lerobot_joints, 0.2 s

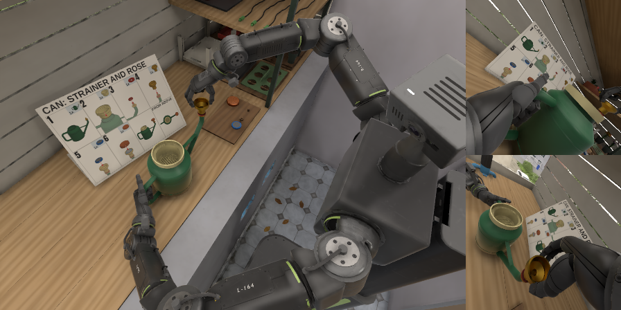R joints 118 32 -117 88 106 -45 13, 598 -82 235, -1 -1 -100, 78 63 -1, 45, tips 11 10 104, 20 68 105, 5 67 105, -8 33 49, -18 34 44. L joints 71 52 -109 74 43 46 124, 583 181 99, -4 -100 1, -100 4 -1, 0, tips 57 -79 67, 19 -36 49, 4 -35 44, -10 -35 44, -24 -39 54. Torso joints 787. Base. Camera 220 442 834, 24 -54 -81, -85 -51 9
{"right_j1.pos": 117.7, "right_j2.pos": 31.6, "right_j3.pos": -117.0, "right_j4.pos": 87.9, "right_j5.pos": 106.0, "right_j6.pos": -44.6, "right_j7.pos": 13.2, "right_grip.pos": 56, "right_thumb_x.pos": 10.5, "right_thumb_y.pos": 9.6, "right_thumb_z.pos": 104.5, "right_index_x.pos": 19.8, "right_index_y.pos": 67.8, "right_index_z.pos": 105.4, "right_middle_x.pos": 5.2, "right_middle_y.pos": 67.2, "right_middle_z.pos": 105.2, "right_ring_x.pos": -7.7, "right_ring_y.pos": 33.3, "right_ring_z.pos": 49.4, "right_little_x.pos": -17.7, "right_little_y.pos": 33.7, "right_little_z.pos": 44.5, "left_j1.pos": 70.8, "left_j2.pos": 51.6, "left_j3.pos": -108.8, "left_j4.pos": 73.6, "left_j5.pos": 42.9, "left_j6.pos": 46.2, "left_j7.pos": 124.2, "left_grip.pos": 0, "left_thumb_x.pos": 57.0, "left_thumb_y.pos": -79.1, "left_thumb_z.pos": 66.9, "left_index_x.pos": 18.8, "left_index_y.pos": -35.8, "left_index_z.pos": 49.1, "left_middle_x.pos": 4.1, "left_middle_y.pos": -35.3, "left_middle_z.pos": 44.4, "left_ring_x.pos": -10.1, "left_ring_y.pos": -35.0, "left_ring_z.pos": 44.1, "left_little_x.pos": -24.3, "left_little_y.pos": -39.4, "left_little_z.pos": 53.7, "t1.pos": 787.1, "forward.pos": 0.0, "left.pos": 0.0, "turn_left.pos": 0.0}

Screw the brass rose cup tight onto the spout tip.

{"right_j1.pos": 126.4, "right_j2.pos": 23.9, "right_j3.pos": -127.2, "right_j4.pos": 93.6, "right_j5.pos": 88.9, "right_j6.pos": -49.0, "right_j7.pos": 63.9, "right_grip.pos": 38, "right_thumb_x.pos": 13.8, "right_thumb_y.pos": 14.6, "right_thumb_z.pos": 104.4, "right_index_x.pos": 19.5, "right_index_y.pos": 66.5, "right_index_z.pos": 105.4, "right_middle_x.pos": 5.1, "right_middle_y.pos": 65.2, "right_middle_z.pos": 105.2, "right_ring_x.pos": -8.7, "right_ring_y.pos": 34.8, "right_ring_z.pos": 49.3, "right_little_x.pos": -17.7, "right_little_y.pos": 34.2, "right_little_z.pos": 45.6, "left_j1.pos": 71.4, "left_j2.pos": 51.7, "left_j3.pos": -109.4, "left_j4.pos": 74.0, "left_j5.pos": 42.5, "left_j6.pos": 45.4, "left_j7.pos": 125.0, "left_grip.pos": 0, "left_thumb_x.pos": 53.7, "left_thumb_y.pos": -80.7, "left_thumb_z.pos": 67.3, "left_index_x.pos": 19.0, "left_index_y.pos": -37.6, "left_index_z.pos": 47.0, "left_middle_x.pos": 4.1, "left_middle_y.pos": -38.1, "left_middle_z.pos": 43.7, "left_ring_x.pos": -10.2, "left_ring_y.pos": -36.3, "left_ring_z.pos": 42.2, "left_little_x.pos": -24.5, "left_little_y.pos": -39.8, "left_little_z.pos": 52.1, "t1.pos": 786.7, "forward.pos": -0.1, "left.pos": -0.1, "turn_left.pos": 0.0}
